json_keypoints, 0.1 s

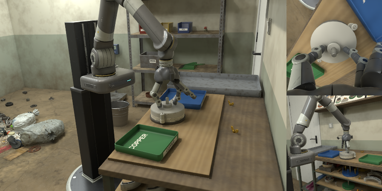R 540 -22 92, 1 2 -100, 46 89 2, 56, tips 0 -41 176, 30 124 158, 0 38 178, -30 125 157. Base. Camera 1228 -912 523, -65 69 -33, 74 67 -5
{"arm": {"points": [538.9, -24.8, 212.4, 522.7, -56.0, 91.6, 557.7, 11.3, 93.3], "thumb": [0.0, -40.7, 175.9], "index": [30.3, 123.7, 158.0], "middle": [0.0, 38.5, 178.2], "ring": [-30.3, 124.8, 157.0]}, "base": [0.0, 0.0, 0.000]}

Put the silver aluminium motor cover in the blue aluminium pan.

{"arm": {"points": [538.7, -24.9, 212.7, 523.8, -54.0, 91.9, 556.5, 9.0, 93.6], "thumb": [0.0, -36.7, 175.9], "index": [30.3, 124.0, 157.8], "middle": [0.0, 33.5, 178.2], "ring": [-30.3, 124.9, 156.8]}, "base": [0.1, 0.0, 0.000]}
